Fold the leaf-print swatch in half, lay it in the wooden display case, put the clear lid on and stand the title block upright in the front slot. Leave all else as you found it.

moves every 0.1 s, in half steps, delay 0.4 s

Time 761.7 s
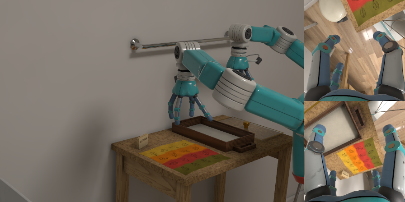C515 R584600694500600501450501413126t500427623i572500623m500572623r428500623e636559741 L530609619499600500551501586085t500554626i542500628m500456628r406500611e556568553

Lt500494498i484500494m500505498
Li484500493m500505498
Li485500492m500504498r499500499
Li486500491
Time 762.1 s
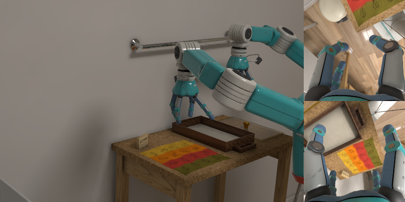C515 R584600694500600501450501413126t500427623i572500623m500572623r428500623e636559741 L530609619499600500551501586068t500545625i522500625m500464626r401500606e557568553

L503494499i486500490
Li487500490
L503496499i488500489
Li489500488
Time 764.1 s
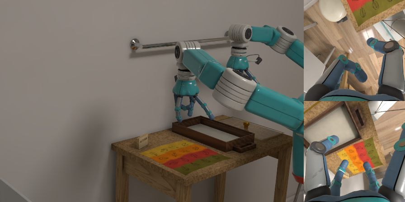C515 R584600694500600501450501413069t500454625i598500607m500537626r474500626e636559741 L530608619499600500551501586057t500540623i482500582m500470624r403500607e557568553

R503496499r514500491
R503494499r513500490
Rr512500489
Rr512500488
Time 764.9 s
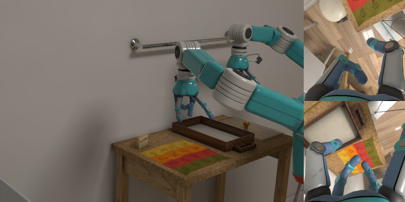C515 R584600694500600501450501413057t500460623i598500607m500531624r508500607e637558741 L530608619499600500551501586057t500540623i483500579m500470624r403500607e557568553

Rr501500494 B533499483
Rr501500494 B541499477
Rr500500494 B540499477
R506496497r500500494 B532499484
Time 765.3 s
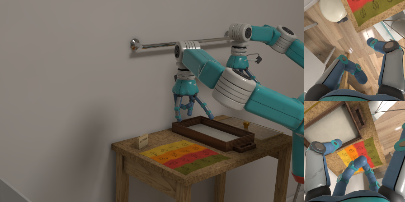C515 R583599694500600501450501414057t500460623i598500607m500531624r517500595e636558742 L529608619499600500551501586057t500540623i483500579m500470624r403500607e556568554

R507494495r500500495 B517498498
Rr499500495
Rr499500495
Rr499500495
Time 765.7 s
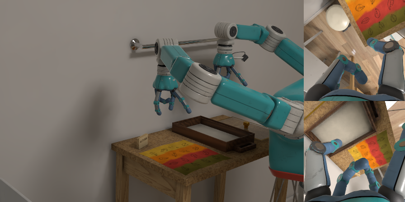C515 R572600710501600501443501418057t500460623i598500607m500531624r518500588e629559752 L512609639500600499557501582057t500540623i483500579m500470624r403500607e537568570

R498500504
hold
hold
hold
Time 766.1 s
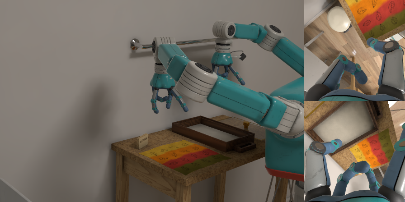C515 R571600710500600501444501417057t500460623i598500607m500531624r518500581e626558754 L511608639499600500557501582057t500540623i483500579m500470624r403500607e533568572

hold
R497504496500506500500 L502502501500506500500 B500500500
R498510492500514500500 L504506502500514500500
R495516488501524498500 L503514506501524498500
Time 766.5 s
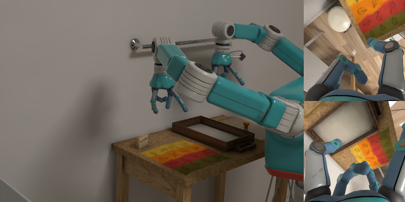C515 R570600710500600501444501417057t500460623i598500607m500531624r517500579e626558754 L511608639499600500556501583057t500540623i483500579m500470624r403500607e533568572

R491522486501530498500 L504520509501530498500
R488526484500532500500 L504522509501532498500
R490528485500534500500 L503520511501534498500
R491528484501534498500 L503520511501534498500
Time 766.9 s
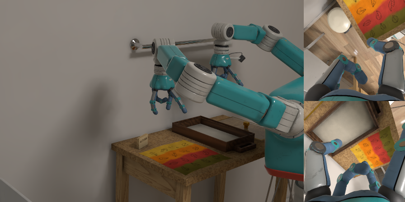C515 R569602710501600501438501422057t500460623i598500607m500531624r517500579e625559754 L511610640500600500562500578057t500540623i483500579m500470624r403500607e533569573

R489528483501534498500 L503522511501534498500
R488528484501536498500e488502484 L504522509501534498500
R490526485501536498500 L506522510500534500500
R491526484500534500500 L506522510502534501500
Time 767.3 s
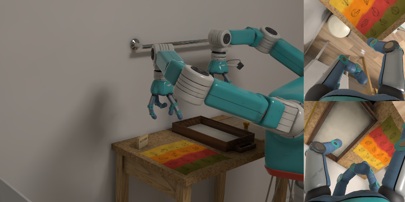C515 R567608706502600501420502439057t500460623i598500607m500531624r517500579e622560751 L512615642501600500580499560057t500540623i483500579m500470624r403500607e531571574

R490528485498534499500 L504522509503536499500
R488528484498534499500 L503522511501536498500
R491526484501534498500 L503522511501534498500
R490526485501534498500 L504522509501534498500
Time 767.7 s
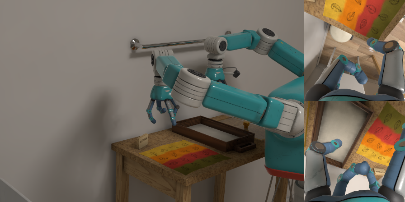C515 R564615703503600501407503463057t500460623i598500607m500531624r517500579e619561748 L512620645502600500593498537057t500540623i483500579m500470624r403500607e530573576

R490528485501534498500 L506522510501534498500e496504512
R491528484500534500500e489506483 L505522512501534498500
R491526484500534500500e490502481 L503520511501534498500
R489526483500534500500 L504522509500534500500
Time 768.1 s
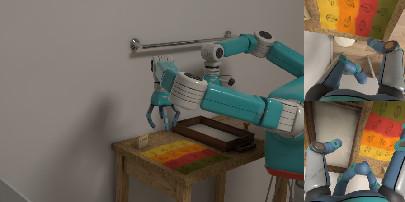C515 R561621700504600500401504489057t500460623i598500607m500531624r517500579e616564745 L513626647503600500599497511057t500540623i483500579m500470624r403500607e528576577

R488528484501534498500 L506522510500534500500
R489528487501536498500 L506522510501534498500
R490528485500536500500 L503522511501534498500
R489526483500534500500 L503522511500534500500
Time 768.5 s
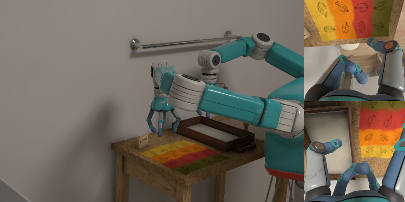C515 R559628696505600499401505515057t500460623i598500607m500531624r517500579e613566741 L514631650505600499599495484057t500540623i483500579m500470624r403500607e527578580

R490526485500534500500 L504522509500536500500
R491528484500534500500 L504522509502536501500
R490526485500534500500 L506520510502534501500
R490526485500532500500 L506520510500532500500
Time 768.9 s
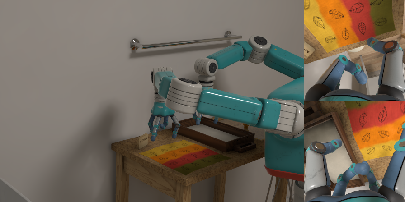C515 R556635693505600498409506541057t500460623i598500607m500531624r517500579e610569737 L514637652505600498591494459057t500540623i483500579m500470624r403500607e526581583

R490524485499530502500e492506482 L504518509500530500500
R493518487499524502500 L503514506500522500500
R498508492500516500500 L503508504500514500500
R499504497 L502504501500508500500
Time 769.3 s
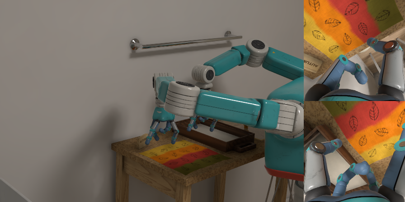C515 R553641690505600497423506563057t500460623i598500607m500531624r517500579e608572734 L515642655504600497577495436057t500540623i483500579m500470624r403500607e524584585

R500500500500502500500
hold
hold
R504514497498500499500 L503512495498500499500
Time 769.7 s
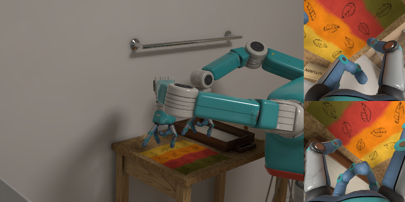C515 R552645688504600496434506575057t500460623i598500607m500531624r517500579e606573731 L515645656504600496566494425057t500540623i483500579m500470624r403500607e524586587

R505534496496500495500 L506530489495500497500
R506548494494498494500 L507546488494500494500
R505550496496498495500 L507550488494498494500
R505542496496500498500 L505540491
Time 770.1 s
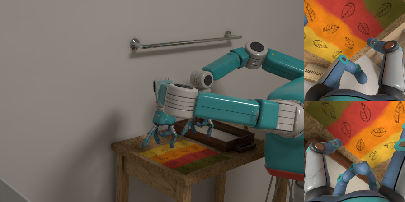C515 R552646688504600495434506575057t500460623i598500607m500531624r517500579e606574731 L515646656504600496566494425057t500540623i483500579m500470624r403500607e524587587

R505528496 L503528495498500499500
R514514487 L515514485e501500489
R524502472 L524502472e504490475
R534502462 L532502463m500502500
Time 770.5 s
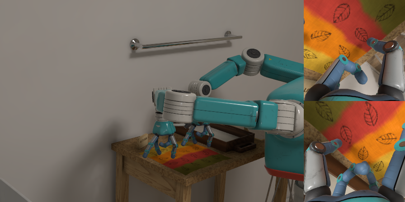C515 R553657687508599492434511574057t500460623i598500607m500531624r517500579e605581732 L516656653508599491566489426057t500540623i483500579m500470624r403500607e523591588

R533504463e499488488 L531502464
R524504477502500501500 L521502477504500502500
R514506487505500503500 L511502488506500506500
R508504493504500502500 L506502494
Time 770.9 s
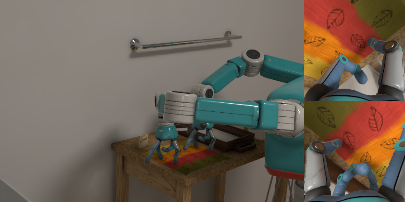C515 R555659684506599492434510575062t500460623i598500607m500535624r517500579e604582731 L519658650507599492566489426061t500540623i483500579m500466624r403500607e523591585

hold
hold
Rm500493499
Rt500509500m500492499
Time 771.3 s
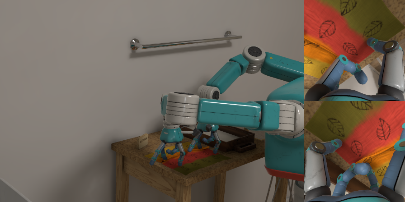C515 R558659680504600495434506575063t500460623i598500607m500537624r517500579e605578729 L523659646504600495566494425061t500540623i483500579m500466624r403500607e525590579

Rt500512504m500493502 L504500497500500500500
R505502496t500512503m500492502
Rt500514501m500491501
R505504496499498497500t500519497m500489500
R505506496t500520496m500488499
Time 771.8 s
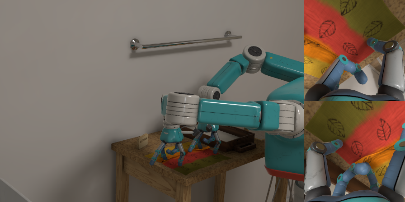C515 R558659680503600495434506575058t500464623i598500607m500536624r517500579e605578729 L523659647504600495566494425060t500540623i483500579m500467624r403500607e525590579

Rt500520494m500487499
Rt500514495
Rm500487498
Rm500486498
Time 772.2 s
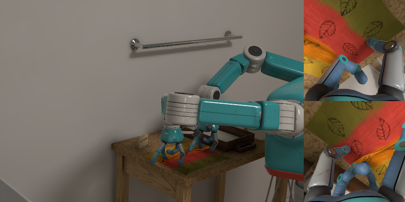C515 R558659681503600496434505575037t500483625i598500607m500534626r517500579e605577729 L523659647504600495566494425060t500540623i483500579m500467623r403500607e525590579

Rt500501499
hold
Rt500502498m500486498
Rt500502498m500486497 Lt500490500m500509500
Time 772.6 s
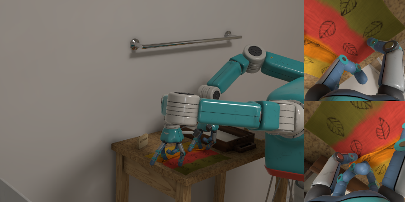C515 R558659681503600496434505575019t500500619i598500607m500533626r517500579e605577729 L523659647504600495566494425060t500540623i483500579m500467623r403500607e525590579

Rm500486497 Lt500488503m500507502
Rm500486497 Lt500487503m500508501
Rm500487497 Lt500486501m500510500
Rm500487497 Lt500482498m500512499
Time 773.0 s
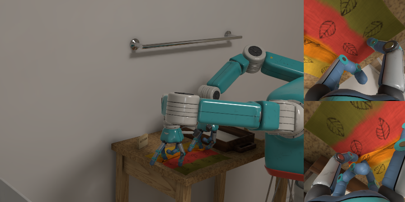C515 R558659681503600496434505575014t500501618i598500607m500529626r517500579e605577729 L523659647504600495566494425059t500540623i483500579m500467624r403500607e525590579

Rm500488496 Lt500480495
Rm500488496 Lt500480494m500513498
Rm500487495 Lt500485494m500513497
Lm500513497
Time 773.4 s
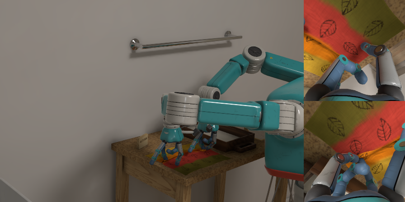C515 R559659680504600495434506575001t500503617i598500607m500517624r517500579e605578729 L523658647503600496566495425040t500523626i483500579m500470626r403500607e525590579

Rm500487494 Lm500512497
Lm500512496
Lm500512495
Lt500497497m500512495
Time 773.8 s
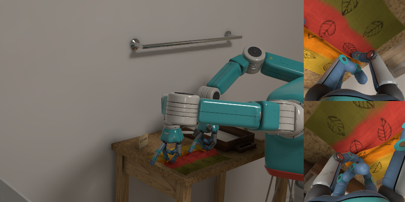C515 R559660680504600495434507575000t500501618i598500607m500512624r517500579e604578729 L523659646504600495566494425006t500501619i483500579m500482624r403500607e525590579

Lm500512495
L500496500
R500488500 L497486501
R498472504502500501500 L495472504502500501500
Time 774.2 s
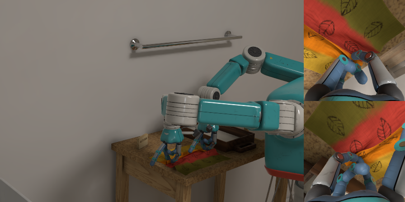C515 R559660680504600495434507575000t500501618i598500607m500511624r517500579e604578729 L523659646504600495566494425000t500501619i483500579m500489623r403500607e525591579

R494464506 L496464507
R497466505502500501500 L497464505502500501500
R498476504 L497478501t500496498
R500488500502500501500 L500490500
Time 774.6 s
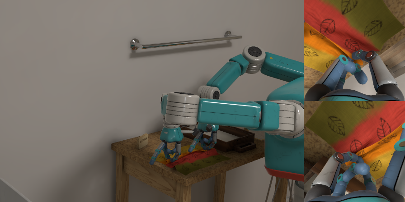C515 R558658680505600495434507574000t500500618i598500607m500511624r517500579e605578729 L522658647504600495566494425000t500502619i483500579m500490623r403500607e525590579

hold
hold
R500480500 L501480498
R500458500 L501458498
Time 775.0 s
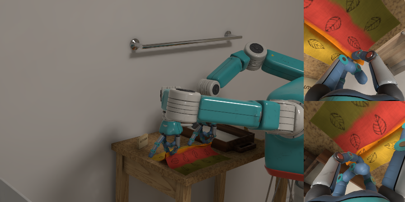C515 R558652681504600496434505575000t500500618i598500607m500511624r517500579e606575729 L522652648503600496566495425000t500502619i483500579m500490623r403500607e525588579

R503434499498500499500 L502434501
R503420499e517460502 L502418501498500499500
R500412500e518456496 L500410500
R498418504 L499418502
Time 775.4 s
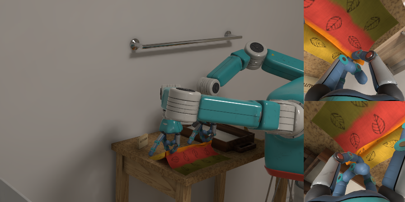C515 R557650681504600497434505575000t500500618i598500607m500511624r517500579e606574729 L521649648503600496566495425000t500502620i483500579m500490623r403500607e525587579

R492472511504500505500 L492472511504500505500
R482530520510500507500 L482530520509500509500e496508507
R475554525511500508500 L475556525510500510500e493518508
R473554529512500511500 L472554530512500511500
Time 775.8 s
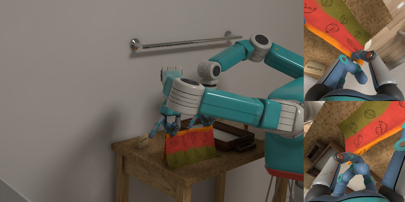C515 R557633681504600496434506575000t500500618i598500607m500511624r517500579e609566729 L521632648504600496566494425000t500502620i483500579m500490623r403500607e527581579

R472550535512500511500 L473550533512500511500
R471546537510500510500 L470548534510500510500
R469544536509500509500 L468544535510500507500
R469540536509500509500 L469538536510500507500
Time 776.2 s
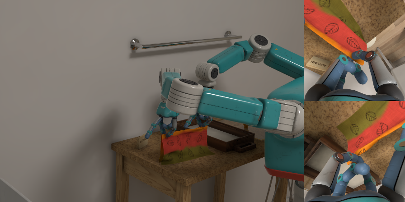C515 R553638686498600503434497575000t500500618i598500607m500511624r517500579e609566729 L517638653498600502566503425000t500502620i483500579m500490623r403500607e526581580

R469536536510500507500e492522493 L469536536509500509500
R470532534508500507500 L470534534507500508500
R473526529506500506500 L475526530506500506500
R480518524504500505500 L480518524506500506500
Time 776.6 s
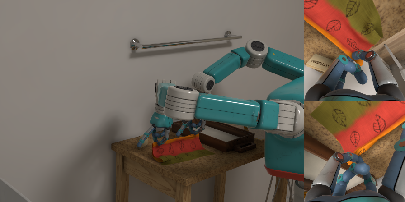C515 R546649695491599510434487574000t500500618i598500607m500511624r517500579e606572729 L510649661491599510566513426000t500502620i483500579m500490623r403500607e524587584

R490508510503500504500 L490508510
hold
hold
hold
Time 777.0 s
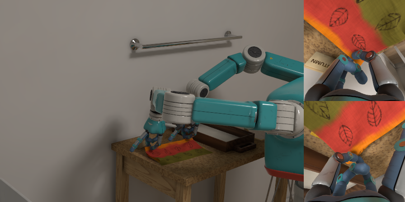C515 R539656702487598515435480573000t500501618i598500607m500511624r517500579e605578728 L503656669487598515565520427000t500502620i483500579m500490623r403500607e523593590

R504480500500496500500 L510480494499496497500
R506460501499490497500 L520460488497490496500
R510438499498484495500 L532436483497484494500
R512422499498478495500 L541422479496478491500e509454484
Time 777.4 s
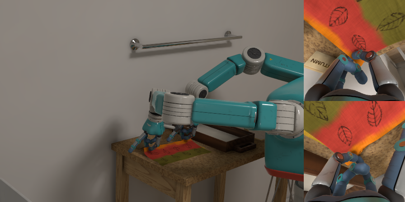C515 R538657703486598516435479573000t500501618i598500607m500511624r517500579e604579728 L502657669486598516565521427000t500502620i483500579m500490623r403500607e522594591

R513412500499476493500 L546414475496476491500
R513408500499476493500 L547408476494474490500
R512414502499472493500 L550414479494472490500
R509420509501468494500 L553420486494470490500
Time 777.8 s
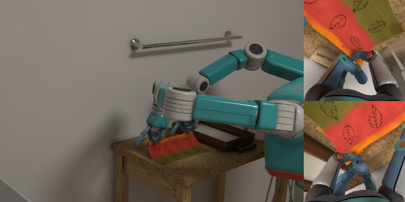C515 R540647703487598514428481567000t500500618i598500607m500511624r517500579e606575730 L507647666488598513572517433000t500502620i483500579m500490623r403500607e523590589

R506440515503468495500 L555438500496468491500
R503460520503468495500 L555458512497466494500
R499476527505466496500 L556476523497464496500
R497488530505464496500 L555488529499464497500
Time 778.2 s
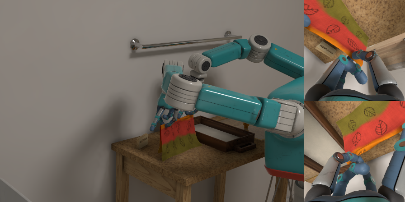C515 R542629704490599511415485550000t500500618i598500607m500511624r517500579e610567733 L518628661493600507585510449000t500502620i483500579m500490623r403500607e525579586

R495494529504466497500e505502512 L552494530499464497500e502482538
R495494531505466498500 L552494530499464497500
R496492532505464498500 L555492532499464497500
R495494529505466496500 L554494531499466497500
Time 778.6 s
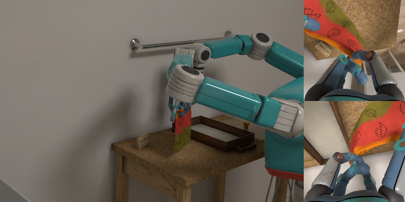C515 R542621709491599511404488527000t500500618i598500607m500511624r517500579e611565735 L530621665496600504596505473000t500502620i483500579m500490623r403500607e526574590

R495494531505466496500 L553494533499464497500
R495494529505464498500 L552494530499464497500
R497494530505464498500 L554492531499464497500
R497494530505466496500 L554494531499464497500
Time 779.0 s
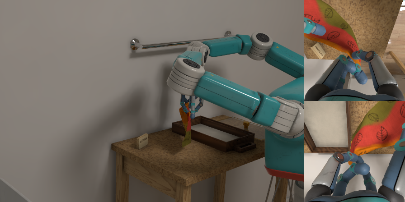C515 R541620716490599512401490500000t500500618i598500607m500511624r517500579e612565739 L541620672497600502600503500000t500502620i483500579m500491623r403500607e527571599

R495494531505466496500 L551494532499464497500
R495494529505466498500 L553496533499466497500e521478545
R500498525505468498500 L553498533500468500500e523480546
R505502521504470497500 L550502534500468500500
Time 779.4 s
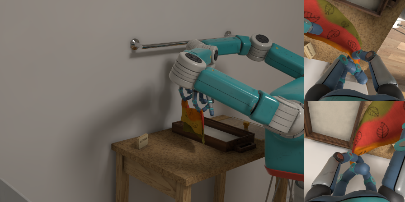C515 R540620723489599513404493473000t500500618i598500607m500511624r517500579e613567742 L553619679499600501596501526000t500502620i483500579m500491623r403500607e529568609

R507508517504472497500e509498514 L547508535500472500500
R509510514504474497500e509498514 L544510537500474500500
R509508509504480497500 L537508529500480500500
R508504507501486498500 L525506520502486501500t500495497
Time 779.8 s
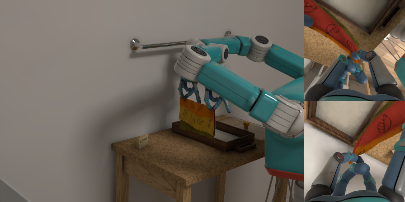C515 R539620729489598513414497450000t500500618i598500607m500511624r517500579e614569744 L564619686500600500587500550000t500502620i483500579m500491623r403500607e534564620

R504502502501492498500 L515502510502492501500
hold
hold
hold
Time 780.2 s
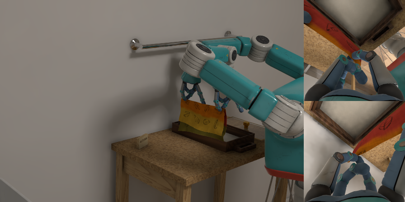C515 R541622732488598513423500436000t500500618i598500607m500511624r517500579e615569747 L572621693500600500576500565000t500502620i483500579m500491623r403500607e538563630

hold
hold
hold
R507484504 L507486504
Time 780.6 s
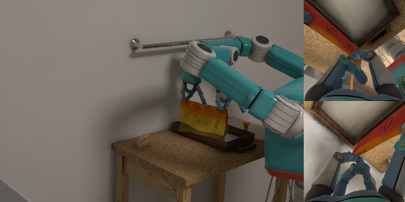C515 R541622732489598513425500434000t500500618i598500607m500511624r517500579e615569748 L573622694500600500575500566000t500502620i483500579m500491623r403500607e539563631

R513474509501500503500 L511474508
R511476508 L511476508
R507488504 L507488504
R498504495 L497506496
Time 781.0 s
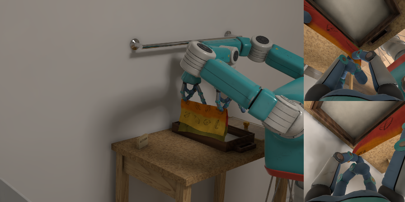C515 R541622732489598513425500434000t500500618i598500607m500511624r517500579e615569748 L573622694500600500575500566000t500502620i483500579m500491623r403500607e539563631

R491518491 L491518491
R490522490499500497500 L491522488
R491520491 L492520489
R497510494 L497510494
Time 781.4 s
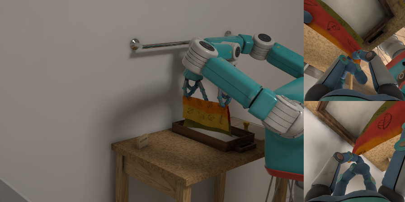C515 R543619734488598514425500434000t500500618i598500607m500511624r517500579e618567750 L575618696500600500575500566000t500502620i483500579m500491623r403500607e541561633

hold
hold
hold
hold
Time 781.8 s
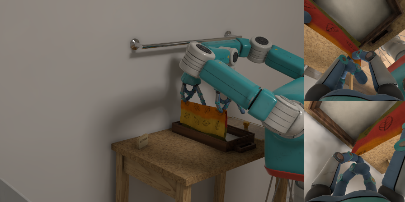C515 R540624732489599513425500434000t500500618i598500607m500511624r517500579e615570748 L573623694500600500575500566000t500502620i483500579m500491623r403500607e539564631

hold
hold
L501498498
hold
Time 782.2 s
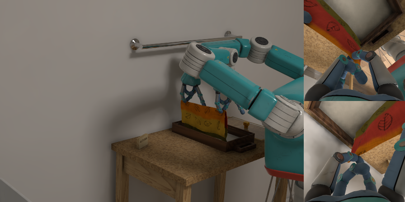C515 R540624732489599513425500434000t500500618i598500607m500511624r517500579e615571748 L573623694500600500575500566000t500502620i483500579m500491623r403500607e539564631

hold
hold
hold
hold
